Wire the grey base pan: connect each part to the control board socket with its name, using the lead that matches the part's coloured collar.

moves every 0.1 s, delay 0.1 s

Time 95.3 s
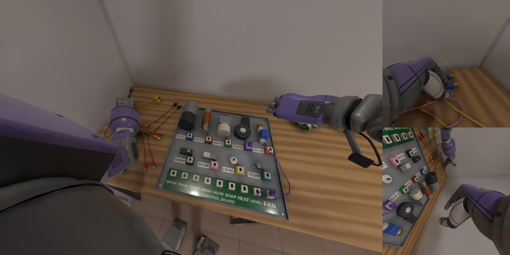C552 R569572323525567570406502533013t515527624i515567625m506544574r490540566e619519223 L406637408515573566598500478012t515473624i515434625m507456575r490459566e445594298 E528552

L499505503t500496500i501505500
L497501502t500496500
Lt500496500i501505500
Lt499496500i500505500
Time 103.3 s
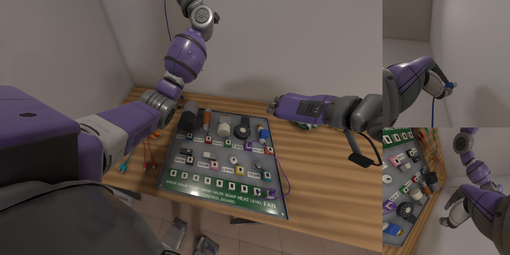C552 R569572323525567570406502533013t515527624i515567625m506544574r490540566e619519223 L484509417446511584508599493003t516467624i516441626m506456567r490458559e475568322 E528552

hold
hold
hold
hold
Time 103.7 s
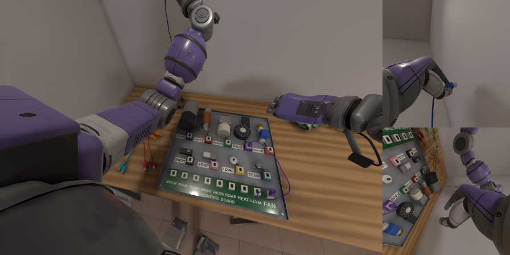C552 R569572323525567570406502533013t515527624i515567625m506544574r490540566e619519223 L484509417447511584508599493003t516467624i516441626m506456567r490458559e475568321 E528552

hold
hold
hold
hold
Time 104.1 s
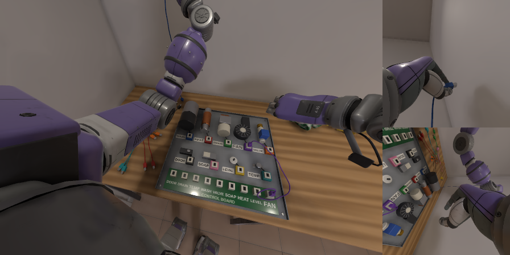C552 R569572323525567570406502533013t515527624i515567625m506544574r490540566e619519223 L484509417447511584508599493003t516467624i516441626m506456567r490458559e475568321 E528552

hold
hold
hold
hold
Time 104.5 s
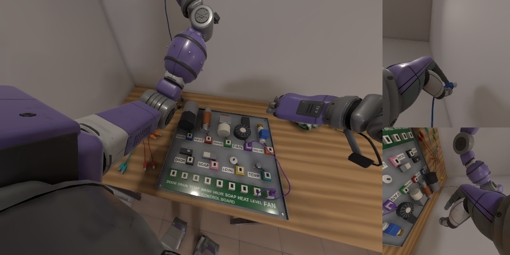C552 R569572323525567570406502533013t515527624i515567625m506544574r490540566e619519223 L484509417447511584508599493003t516467624i516441626m506456567r490458559e475568321 E528552

hold
L500485500
L500470500
L500458499e506476510
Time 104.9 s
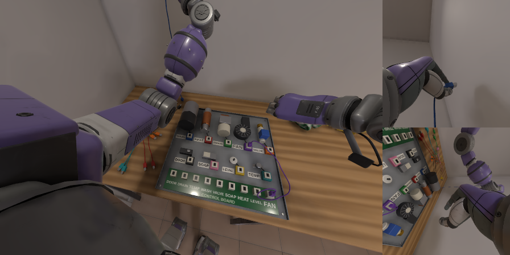C552 R569572323525567570406502533013t515527624i515567625m506544574r490540566e619519223 L484505417447511584508599493003t516467624i516442626m506456567r490458559e476567322 E528552

L499459500e502474511
L492470502e496482509
L483489505
L472501507
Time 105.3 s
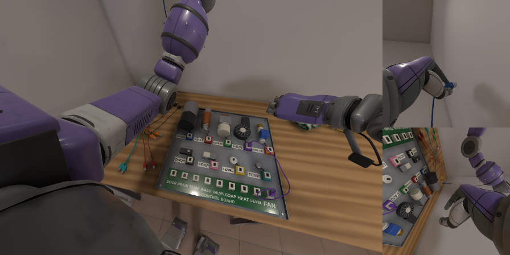C552 R569572323525567570406501533013t515527624i515567625m506544574r490540566e619519223 L482491418446511584508599493003t516467624i516442626m506456567r490458559e477557326 E528552

L463501509
L460502510
L458502510
L459502510
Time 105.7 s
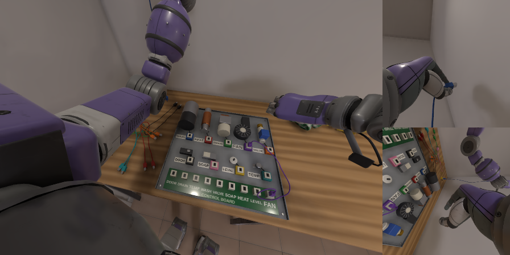C552 R569572323525567570406502533013t515527624i515567625m506544574r490540566e619519223 L467492422447511584508599493003t516467624i516442626m506456567r490458559e469559327 E528552

L459501510
L460501510
L459502510
L460502510
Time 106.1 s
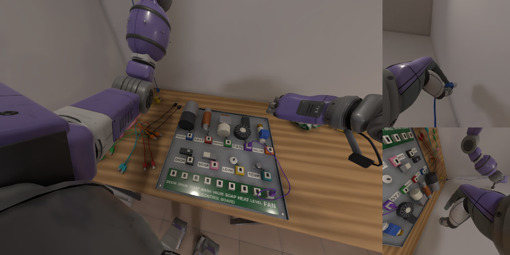C552 R569572323525567570406502533013t515527624i515567625m506544574r490540566e619519223 L451492426447511584508599493003t516467624i516442626m506456567r490458559e460559328 E528552

L459501510
L459501510e475493501
L460501510
L460501510
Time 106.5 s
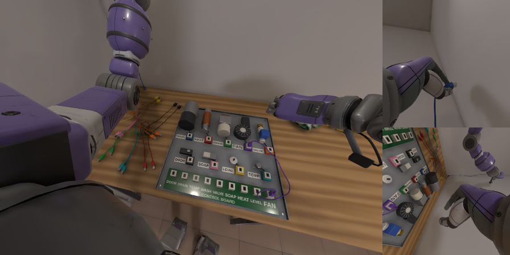C552 R569572323525567570406502533013t515527624i515567625m506544574r490540566e619519223 L433493430446511584508599493003t516467624i516442626m506456567r490458559e450557328 E528552

L462501510
L469501508
L478502504
L495508496
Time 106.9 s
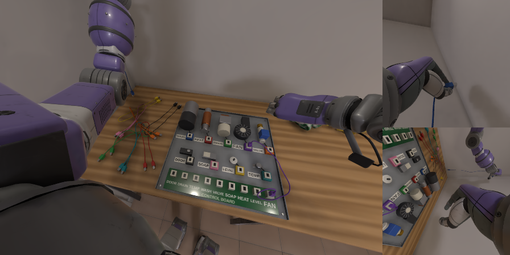C552 R569572323525567570406502533013t515527624i515567625m506544574r490540566e619519223 L419493434447511584508599493003t516467624i516442626m506456567r490458559e442553328 E528552

L510514488
L522521480500500501500
L528526474501500502500t499496499i501506498
L532533468502503508500t499495499i501507498
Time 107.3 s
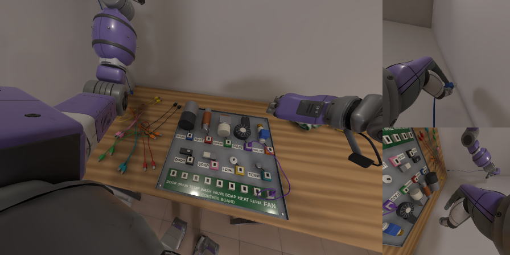C552 R569572323525567570406502533013t515527624i515567625m506544574r490540566e619519223 L424500428447510584507599493003t516467624i516442626m506456567r490458559e441561325 E528552

L533536465504506514500t499493498i501508497m500499499r500499499
L534538463505508519500t500492498i501508497m500499498r500499498
L534538463505509521500t501490497i502509497m500499497
L533538462503511523500t502489497i502510497r500499498
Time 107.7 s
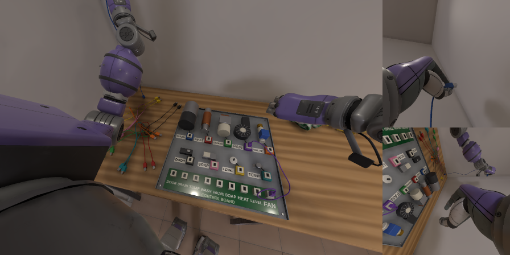C552 R569572323525567570405502533013t515527624i515567625m506544574r490540566e619519223 L438514413454495589486599499004t515467624i516443625m506455565r490457558e435578312 E528552

L533538462502512524500e455510457
L533539462501513525500m500500499
L531539463500514526500
L532540463497515527500
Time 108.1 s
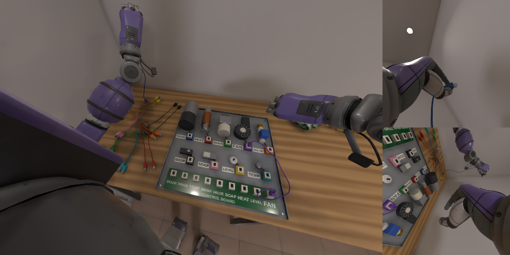C552 R569572324525567570405501533013t515527624i515567625m506544574r490540566e619519223 L452530398475480595454589506003t515467624i517443625m506455563r490457556e418584295 E528552

L531539464495515527500
L530539464493515527500
L530540464491514527500e464464482
L530540465489513526500
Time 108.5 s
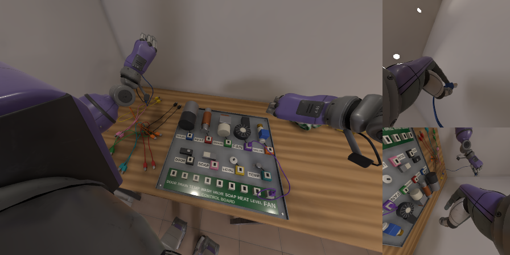C552 R569572323525567570405501533013t515527624i515567625m506544574r490540566e619519223 L466546383502484599426566513003t515467624i517443625m506455563r490457556e399574283 E528552

L528539467487512525500
L524533473488510521500
L520528478489508516500e504514485
L518525481489507514500e522543477
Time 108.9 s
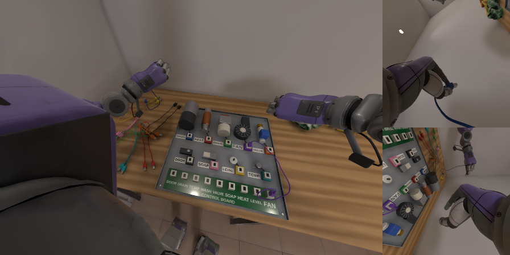C552 R569572323525567570406502533013t515527624i515567625m506544574r490540566e619519223 L477562370520504598410541516003t515467624i517443625m506455563r490457556e391566276 E528552

L520529478487507516500
L524539474483507520500
L525545473480507521500
L524549474479505520500
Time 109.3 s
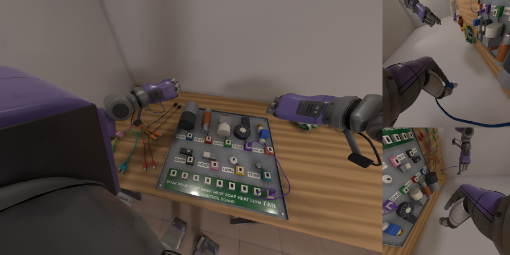C552 R569572324525567570406502533013t515527624i515567625m506544574r490540566e619520223 L486576360525529592404522519003t515467624i517443625m506455563r490457556e402583268 E528552

L522550476480504518500e516512510
L521552478481503516500e518513510
L518554481485502512500e516512504
L515557484489501508500e515513494
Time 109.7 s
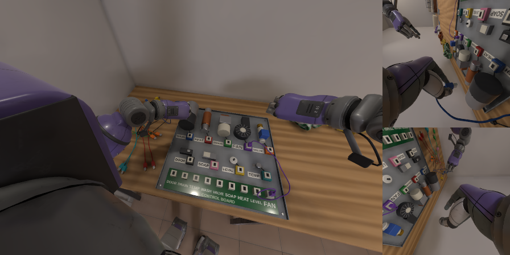C552 R569572323525567570406502533013t515527624i515567625m506544574r490540566e619519223 L495599350518558580402503520003t515467624i517443625m506455563r490457556e409589271 E528552

L511554487494501504500e512512487
L507547491e508508486
L503538495499500501500t503490497i501509496r500500499e505505489
L501528498t502494498i500505498e503503494
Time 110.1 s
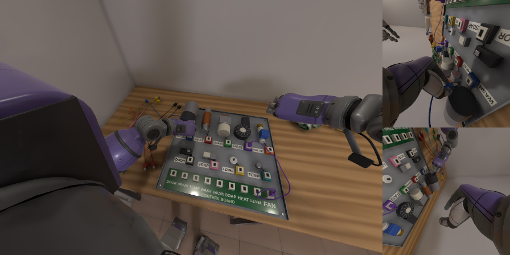C552 R569572323525567570406502533013t515527624i515567625m506544574r490540566e619520223 L499621345516564575402500521003t515467624i517443625m506455563r490457556e414594267 E528552

L500516499t502495499i500504499r500501500e501501497
L500507500t501496499i500503499m500500502r500501502e500501499
L500500500m500501503r500501503
Lt500496499
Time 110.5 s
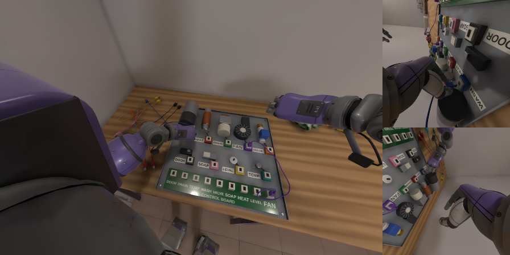C552 R569572323525567570406502533013t515527624i515567625m506544574r490540566e619519223 L499626345515565575402499521004t517467624i516442625m506455564r490458557e415594265 E528552

Li501505499
hold
L500500500499501501500
L501500500497504506500
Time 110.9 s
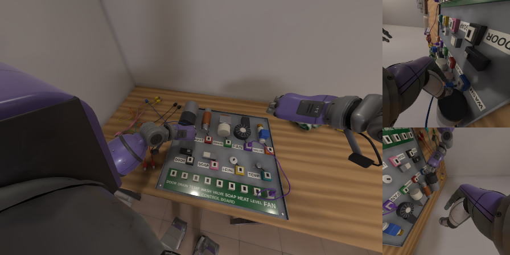C552 R569572323525567570406502533013t515527624i515567625m506544574r490540566e619519223 L499626345515565574402499521003t517467624i516442626m506456566r490458559e415594265 E528552

L501501499496506509500
L500502499497504506500
L499504500
L500505500
